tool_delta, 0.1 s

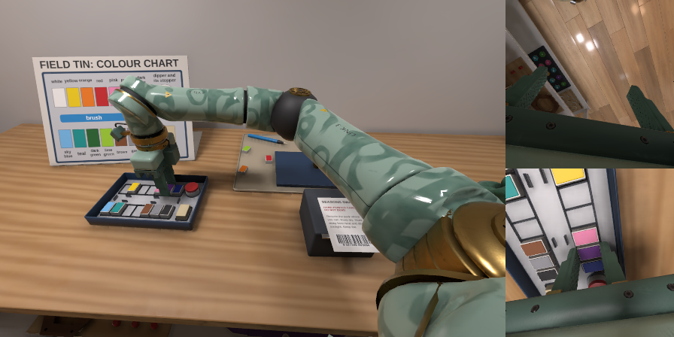R -209 343 375, 0 100 1, 7 -1 100, 29. L -340 263 -187, 2 100 -2, -69 0 -72, 110. Base. Head -46 37. Camera 368, 0 61 79, 100 0 0

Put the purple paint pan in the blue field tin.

R499499502501501500515 L500500500 B500500500
